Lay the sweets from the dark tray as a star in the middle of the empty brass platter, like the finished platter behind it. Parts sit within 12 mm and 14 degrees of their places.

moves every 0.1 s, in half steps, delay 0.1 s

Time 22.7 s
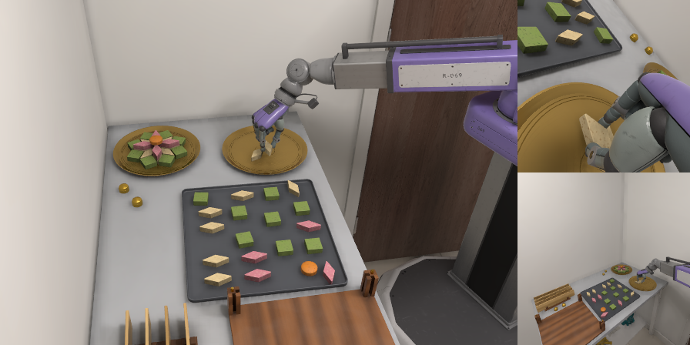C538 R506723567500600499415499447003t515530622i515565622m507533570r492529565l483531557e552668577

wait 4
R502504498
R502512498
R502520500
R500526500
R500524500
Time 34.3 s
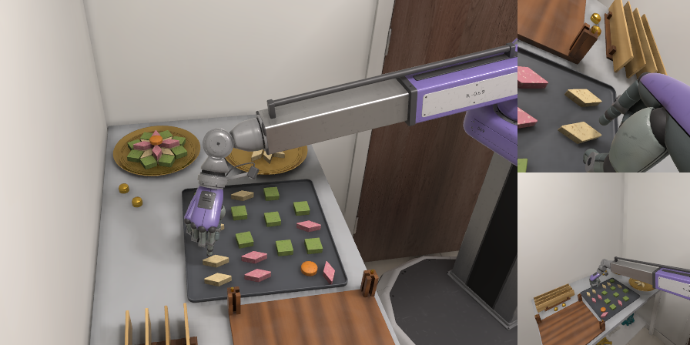C538 R473721466500600500475501403015t515524622i515572623m506536586r492532578l482532570e500667499

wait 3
R502498502
hold
hold
R505512488
R508526479
R508534481
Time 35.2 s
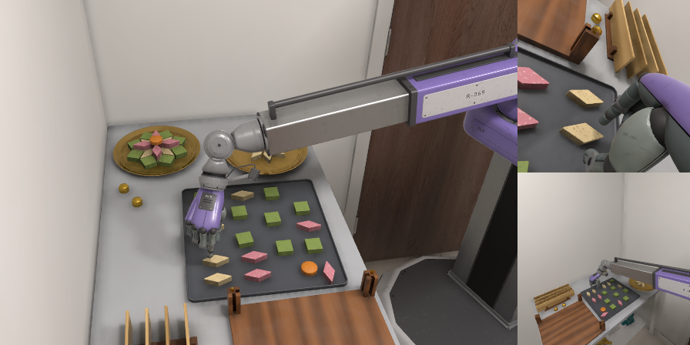C538 R474724464500600500475500403015t515524622i515572623m506536586r492532578l482532570e501670498

R505530492
R502524500
R502518502
hold
hold
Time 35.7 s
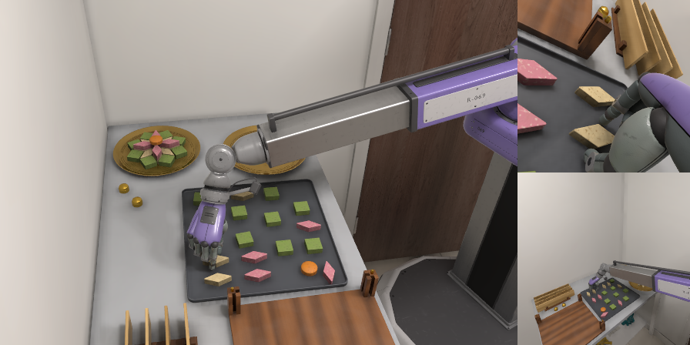C538 R474730463500600500475500403015t515524622i515572623m506536586r492532578l482532570e501675497

hold
Rt501502500i500494500
R500498500t500506500i500491499
hold
Rt500505500
R502498502t500502499i500499500
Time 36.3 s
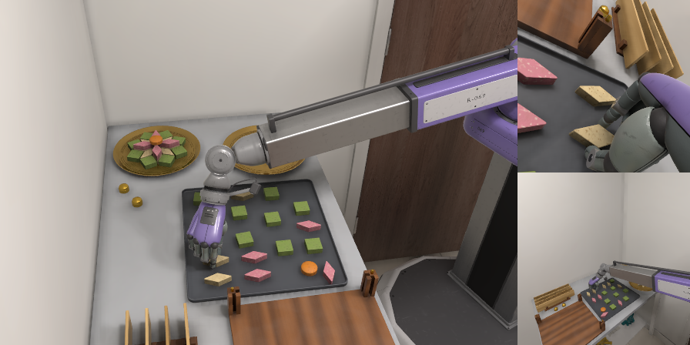C538 R474730463500600500475500403008t515527622i515565623m506536586r492532578l482532570e501675497

Rt501506498i501495499m500500498r500499497l501500499
R502492502t501509497i501492499m500498496r500499496l501499496
R502482502t501508498m500498496r500499496l502499496
R503464508t501508498i501492499m500498496r500499496l502499496
R504454518t501509498i502490498m500498496r500499496l502500496
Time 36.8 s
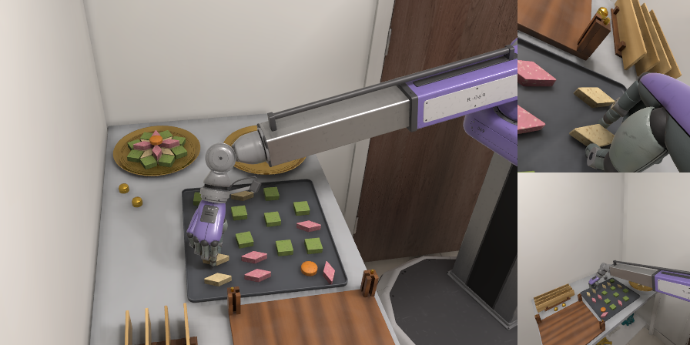C538 R474728463500600500475500403005t515529622i515564623m506534583r492531575l483531566e501674497

R510454545i501491498m500499496r500499496l501499496
R515464574m500499496r500499496l501499496
R519478598m500499496r500499496l500499496
R520488610m500499496r500499496
R522494612m500499496r500499496
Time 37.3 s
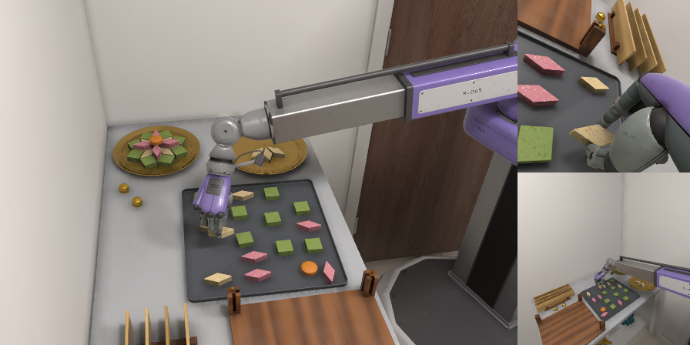C538 R477720482500600500475500403004t515529622i516564622m506532576r492529569l484530559e506666513

R522496611500498500500m500499496r500499496l500501499
R524498613
R524498613m500500497r500500497l500501499
R522498612
R521498614
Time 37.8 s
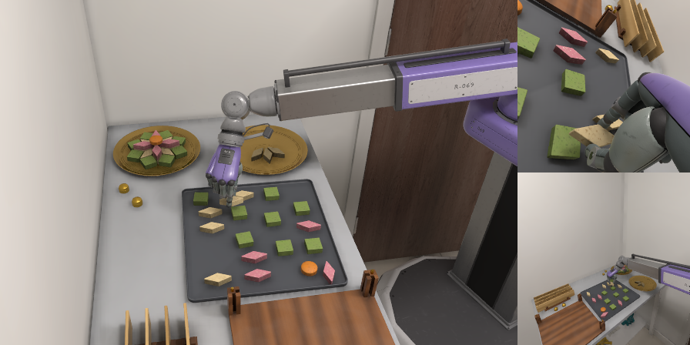C538 R483719510500600500476500403003t515529622i516564622m507532571r492528565l483531557e511666538

R522498612m500501498r500501498
R524498613500498500500
R522498611
R522498612
R522498611
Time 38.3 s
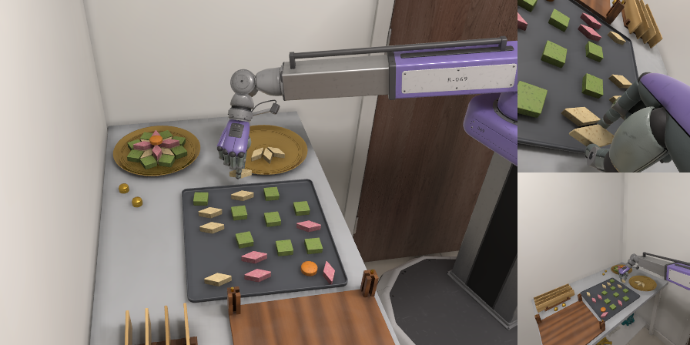C538 R488719538499600499477499403004t515529622i516564622m507533570r492529564l483531557e516666562

R522500611502498498500
R522502612
R522504611
R521508598
R516512584
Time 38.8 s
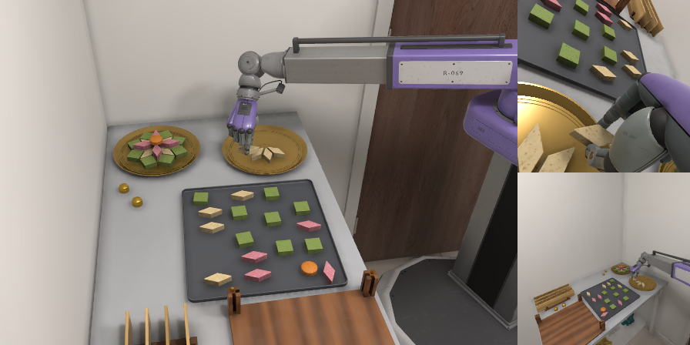C538 R493721565500600500478499403004t515529622i516564622m507533570r492529564l483531557e519667585

R514514566
R509512549
R506506525
hold
hold
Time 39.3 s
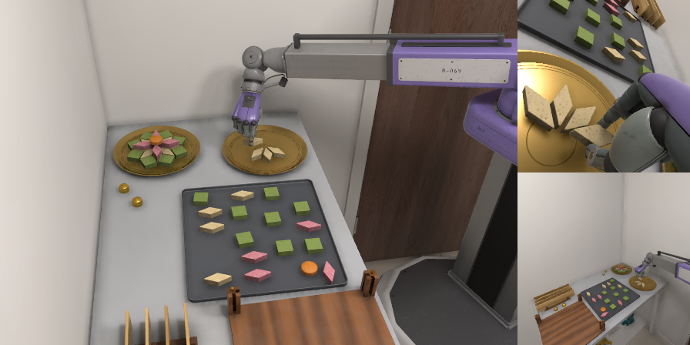C538 R495723575500600500478500403004t515529622i516564622m507533570r492529564l483531557e521669594

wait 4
R500498498
hold
R502498498
hold
hold
R500504498
R500510498
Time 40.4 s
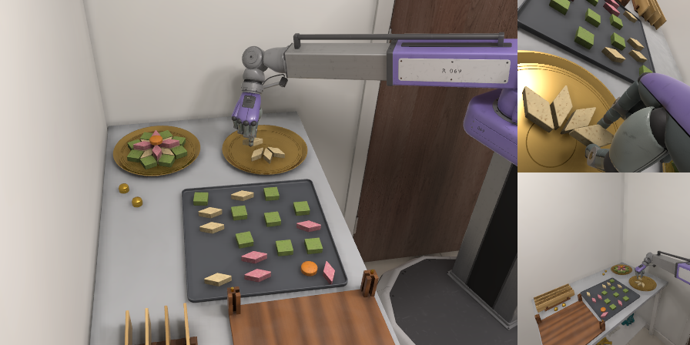C538 R495723575500600500478500403004t515529622i516564622m507533570r492529564l483531557e521669594

R502520500
R502524500
R502524500
R500518498
R502510500
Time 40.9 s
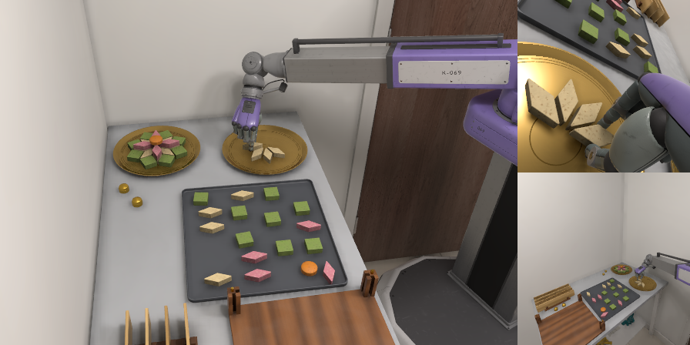C538 R495729575500600500478500403004t515529622i516564622m507533570r492529564l483531557e520674594

hold
R502498500
hold
hold
Rt501505499i501496500
Rt500499500i500499500r500500499
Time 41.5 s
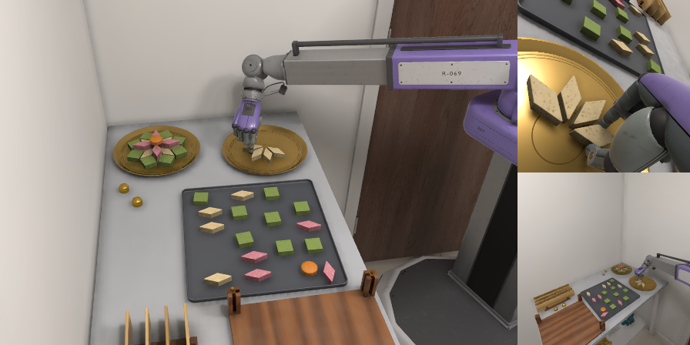C538 R495730575500600500478500403004t515529622i515564622m507533570r492529564l483531557e520674594

Ri500501500r500500499
Rt500499500r499500500
Rt500499500i500501500r499500500
Ri500501500r500500499
R502486500t500496500i500504500r501500500
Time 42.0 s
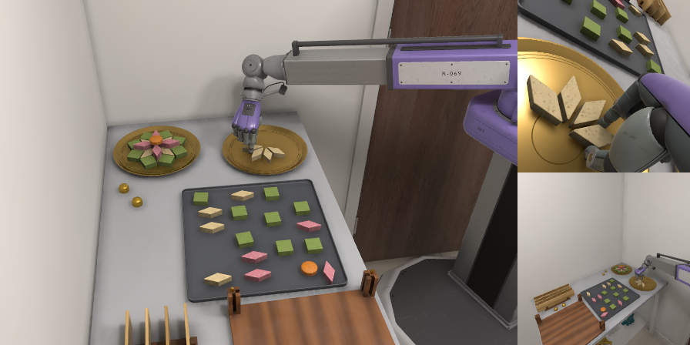C538 R495730575500600500478500403007t515527622i516566623m507533570r492529565l483531557e520674594

R500474496i500504500
R496460484t500496500m500500503r500500503l500500502
R491456465t500498500i499502500m500500507r499501507l500500506
R481462440i499502500m500502512r499501505l500499507
R474474415m500502507l499501506
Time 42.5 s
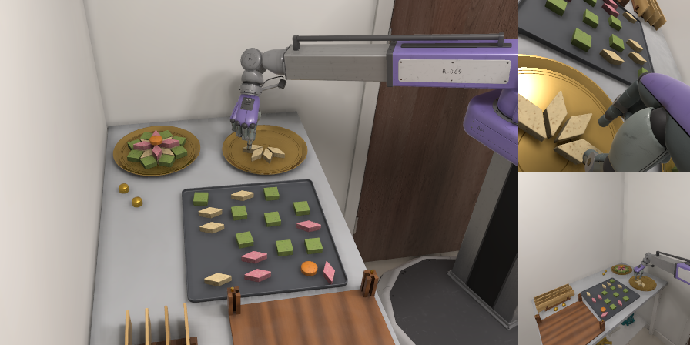C538 R493721569500600500478500403014t515523622i515570623m507533577r492529570l483531562e519667588

R469488399i500502500m500501504r499501503l500500504
R468494393m500501503r499501503
R466496388l500501502
R466496390498502502500m500501503r500501503l500501502
R466498388m499501503r500501503l500501502
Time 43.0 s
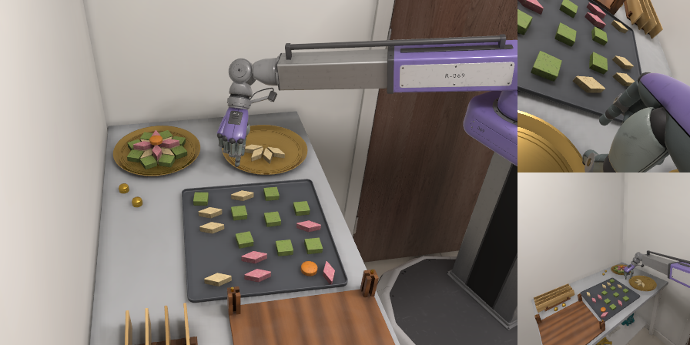C538 R484720542500600500477500403016t515522622i515572623m507535583r491531575l482531566e511666566

R466498390m499501503l500501502
R466498388500502500500m500501503r500500502l500501504
R466498390m500501502
R466498390l500500502
R466500392
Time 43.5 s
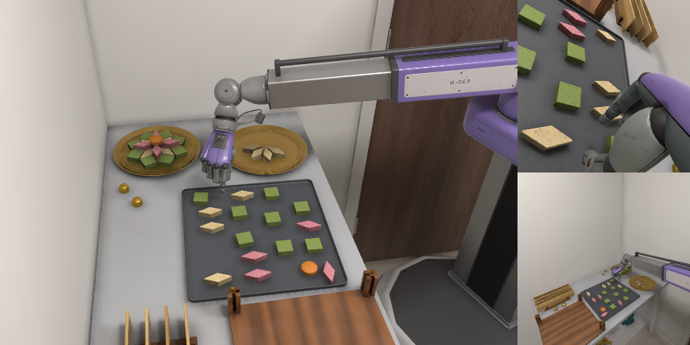C538 R475720515501600500476501403017t515522622i515572623m506536586r491531578l482532570e503666542

R471502403
R474504413
R480504434500502502500
R487504451
R494502475
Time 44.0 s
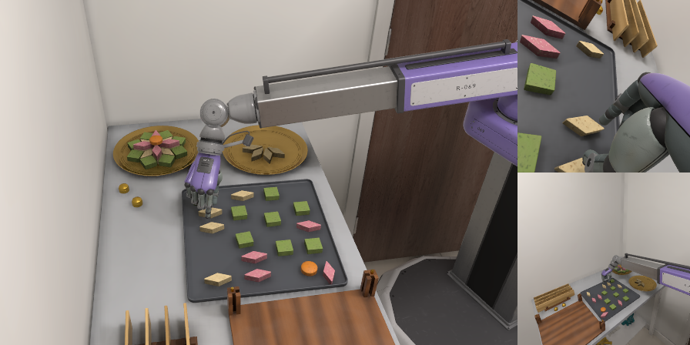C538 R469721495500600501475501403017t515522622i515572623m506536587r491531578l482532570e497667524

hold
hold
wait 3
R502498504
hold
hold
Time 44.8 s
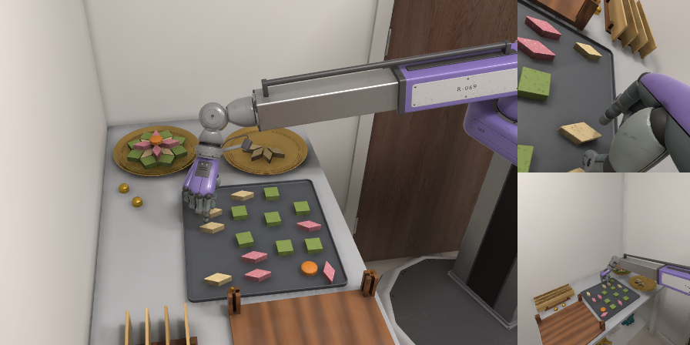C538 R469721494500600500475500403017t515522622i515572623m506536587r491531578l482532570e497667524

hold
R507512487
R512526475
R510534479
R505530492
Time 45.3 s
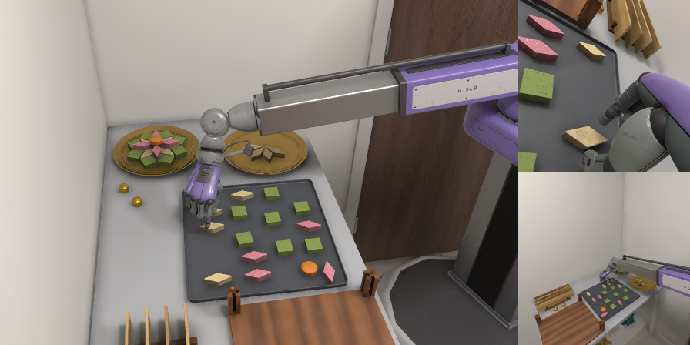C538 R470726491500600500475500403017t515522622i515572623m506536587r491531578l482532570e498671521

R502524500
R502518500
hold
hold
hold
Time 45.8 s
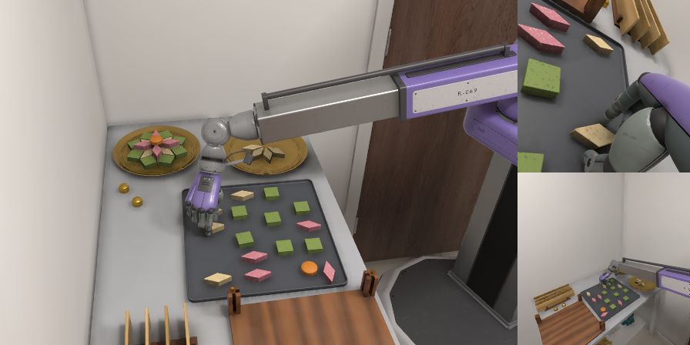C538 R470730491500600500475500403017t515522622i515572623m506536587r491531578l482532570e498675521

R502498500498500500500t500503500i500499500
Rt500506500i500495500
Rt500509500i500492500
Rt500505500
Rt500505500i500495500
R502496502t500503499
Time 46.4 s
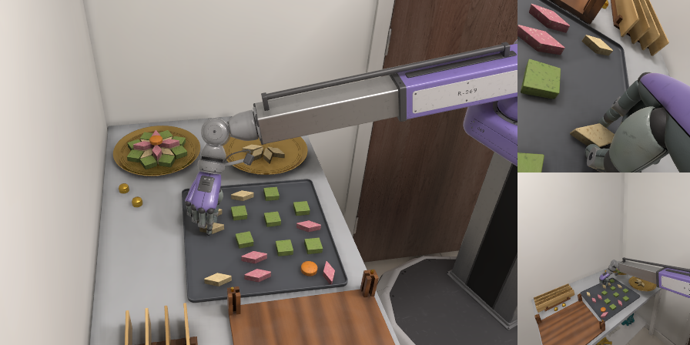C538 R470730491500600500475500403007t515529623i515566623m506536587r491531578l482532570e498675521

R502490502t501508497i501493499m500499497r500499497l501500498
R502480502t501510496i501491498m500498496r500499496l502499496
R503466506500502500500t501511497i501490498m500498496r500499496
R508454519500504500500m500498496r500499496l502500496
R516454548500510500500m500498496r500499496l501500496
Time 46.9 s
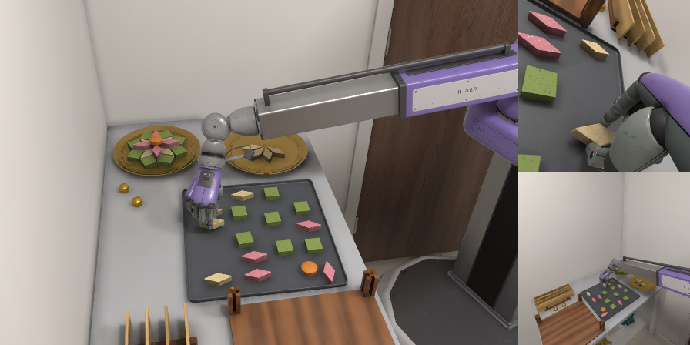C538 R471725492500600500474500403004t515531622i515565623m506534582r492530574l483531566e499670522

R523464578500518500500t501509497m501499496r500499496l501499496
R529480601500524500500m501499496r500499496l501499496
R532488609500526500500m500499496r500499496l501500496
R536494614502526500500m500499496r500499496l500500497
R535498616502528500500m500499496r500499496l500500498
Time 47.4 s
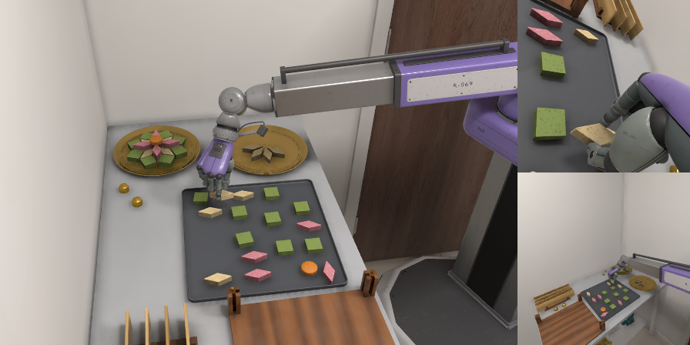C538 R476719513500600499458499409003t515531622i515565623m507533577r492529569l484531560e508666537

R534498614500528500500m500499496r500500496l500500498
R535498616500528500500
R535498616500526500500m500500497r500500497
R534498614502526500500
R534498614502526500500
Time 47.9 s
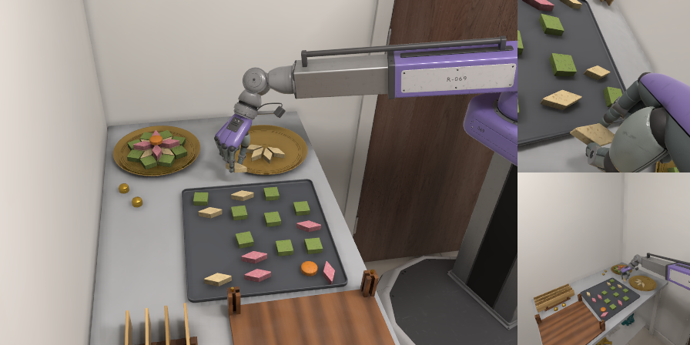C538 R485719541500600499438499421003t515531622i515565623m507532572r492528565l483531557e522666560

R534500614502528498500
R533502616500528498500
R534504614500526500500
R531508601502524500500
R528512587502520500500
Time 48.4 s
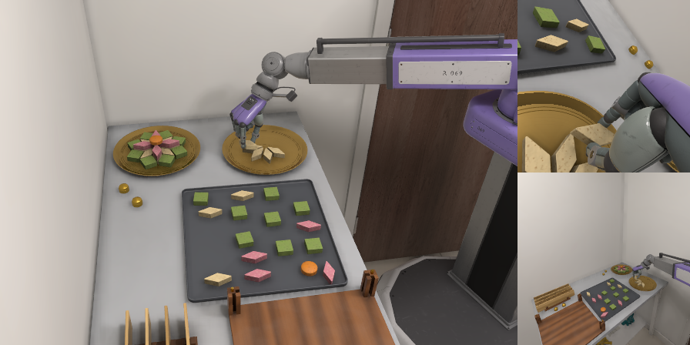C538 R493721572500600499421499439003t515531622i515565623m507532571r492528565l483531557e537666584

R520514566502516500500
R515512550502512500500
R508506525
hold
hold
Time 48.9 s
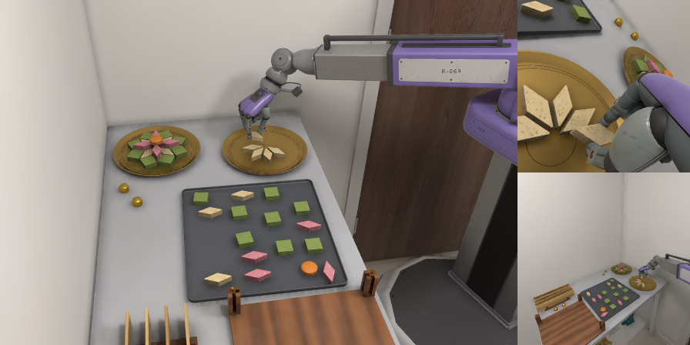C538 R497723583500600500415500447003t515531622i515565623m507532571r492528565l483531557e541668591

hold
hold
hold
R500498498
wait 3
R502504498500498500500
R504512498500496500500
